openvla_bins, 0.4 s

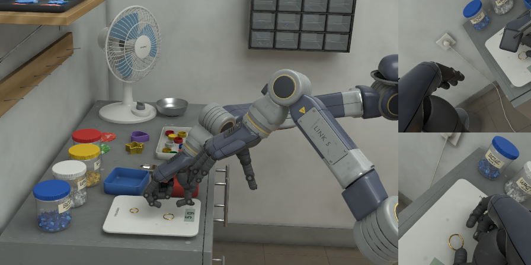R -72 180 1265, -1 98 21, -99 1 -13, 20, tips 17 23 106, 17 72 108, 6 43 74, -10 40 66, -22 39 59. L 49 101 1071, -2 93 37, 100 4 -4, 96, tips 15 12 123, 21 -106 124, 4 -106 125, -13 -107 122, -28 -104 102. Camera 1481, 2 -93 -37

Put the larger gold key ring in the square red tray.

126 144 133 126 127 127 53 128 128 128 128 128 128 128 128 128 128 128 128 128 128 128 128 128 128 128 128 128 255 128 128 128 128 128 128 128 128 128 128 128 128 128 128 128
